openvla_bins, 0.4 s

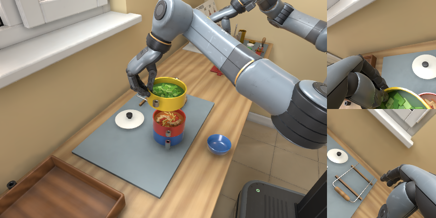R 197 -264 841, -3 78 62, -94 -24 26, 96, tips 17 -13 122, 29 106 124, 6 107 125, -18 107 121. L -49 -62 643, 18 76 63, 97 -22 -1, 0, tips 16 -39 123, 24 -52 124, 6 -52 125, -13 -46 120. Camera 619, 3 -78 -63

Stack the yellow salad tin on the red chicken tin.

128 128 128 128 128 128 255 128 128 128 128 128 128 128 128 128 128 128 128 138 144 157 130 84 91 0 128 128 128 128 128 128 128 128 128 128 128 128
